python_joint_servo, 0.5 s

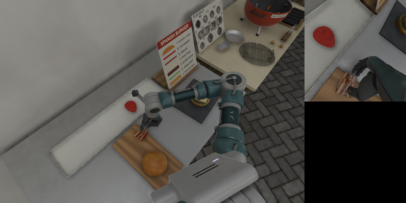R joints 96 61 -105 122 82 -82 144, 436 -170 53, -3 55 -83, 14 -83 -55, 35, tips 15 22 124, 24 72 125, 6 72 126, -10 40 66, -21 39 60. Torso joints 676. Base. Camera 127 94 878, 40 -40 -83, -66 -75 4
arm.servo_j([1.667, 1.073, -1.828, 2.132, 1.436, -1.425, 2.511])
arm.gripper.move(0.035)
arm.move_thumb(0.015, 0.022, 0.124)
arm.move_index(0.024, 0.072, 0.125)
arm.move_middle(0.006, 0.072, 0.126)
arm.move_ring(-0.010, 0.040, 0.066)
arm.move_little(-0.021, 0.039, 0.060)
torso.move(0.676)
base.move(0.000, 0.000, 0.000)

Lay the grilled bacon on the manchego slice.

arm.servo_j([1.635, 1.055, -1.877, 2.116, 1.384, -1.367, 2.527])
arm.move_ring(-0.011, 0.040, 0.066)
